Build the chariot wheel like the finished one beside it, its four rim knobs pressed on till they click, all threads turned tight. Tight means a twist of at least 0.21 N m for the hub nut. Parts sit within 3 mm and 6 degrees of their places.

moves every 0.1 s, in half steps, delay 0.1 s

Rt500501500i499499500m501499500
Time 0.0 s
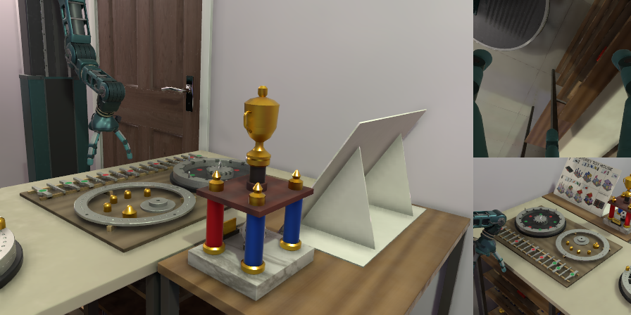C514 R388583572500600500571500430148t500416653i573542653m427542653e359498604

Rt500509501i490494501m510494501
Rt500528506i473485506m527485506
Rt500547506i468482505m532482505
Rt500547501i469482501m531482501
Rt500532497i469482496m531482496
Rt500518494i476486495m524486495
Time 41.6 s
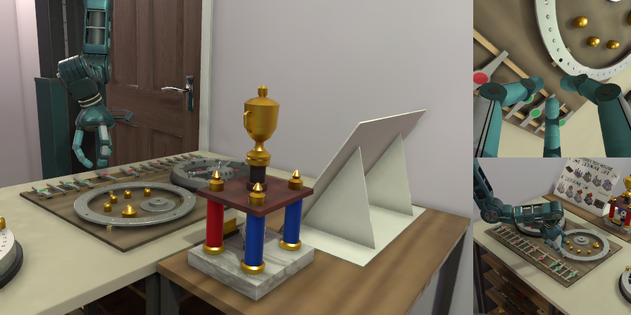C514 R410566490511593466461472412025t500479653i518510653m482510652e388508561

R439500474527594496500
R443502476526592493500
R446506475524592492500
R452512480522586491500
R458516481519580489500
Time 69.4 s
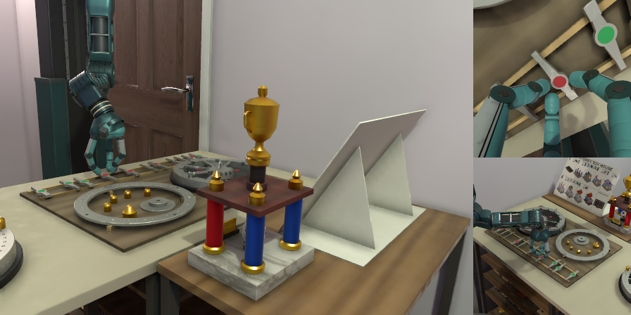C514 R411576513500600500404500530022t500488653i528516653m489506652e384512583

hold
R500506500500496500500
R498512499500492500500
R498516499
R498516499
R500514500
R500510500
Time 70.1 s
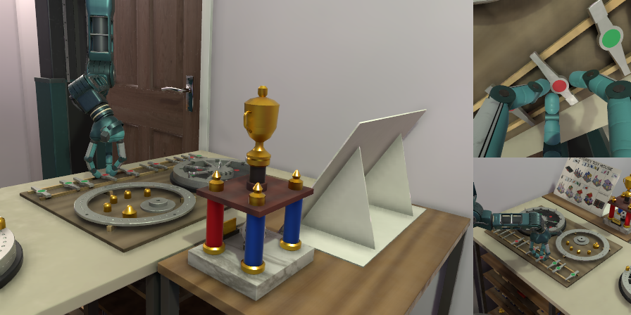C514 R411579513500600500403500526022t500488653i528516653m489506653e384512582

R500506500
hold
hold
hold
Ri494496500
hold
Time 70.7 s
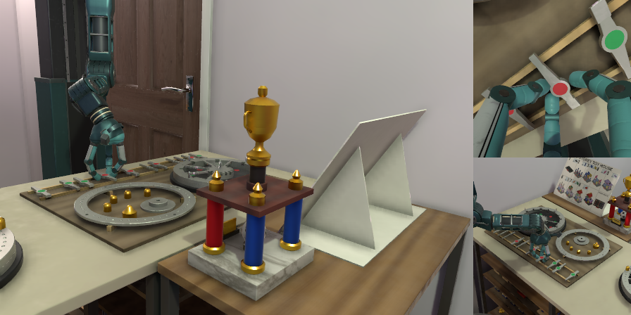C514 R411580513500600500403500526022t500488653i528516653m489506653e384512582

Ri494496500
Ri493496499
Rt500501499i492496499
Rm502499499
Rt500502498
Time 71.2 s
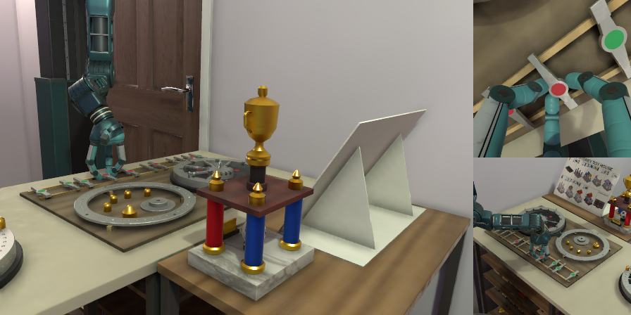C514 R411580513500600500403500526019t500487653i523513654m489507653e384512582

Rt500503498m503498499
hold
hold
R502482501
R508460502
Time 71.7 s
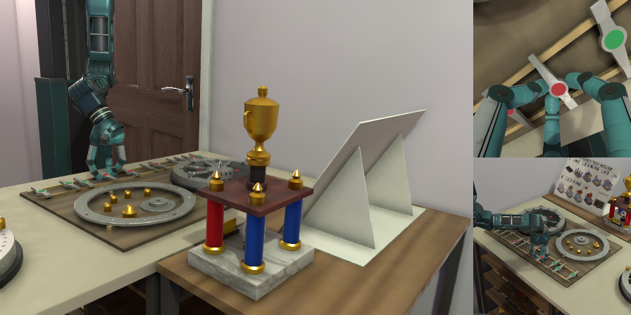C514 R411580513500600500404500526018t500487652i523513655m489506653e384512582

R527444509500498500500
R548438520
R574446531
R596460537
R607478541
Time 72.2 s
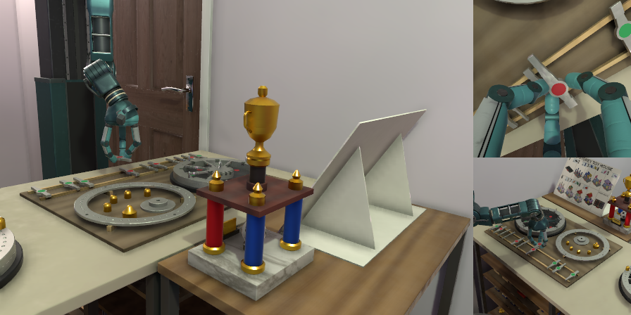C514 R423566518500600500403500525018t500487652i523513655m489506653e385512584

R609492541501498498500
R611498542
R611500542
R611500542
R606500542500498500500
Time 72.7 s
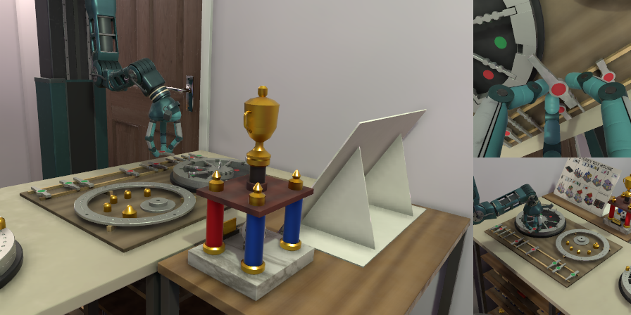C514 R452565529500600500403500525018t500487652i523513655m489506653e390512582

R601502540
R590506534
R571518527
R551528519
R526534511
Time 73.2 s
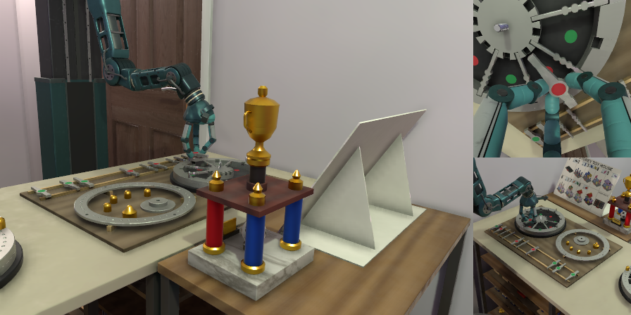C514 R475567537499600500403499524018t500487652i523513655m489506653e402510577

R507532504499498497500
R498520499
hold
R500500500
hold
hold
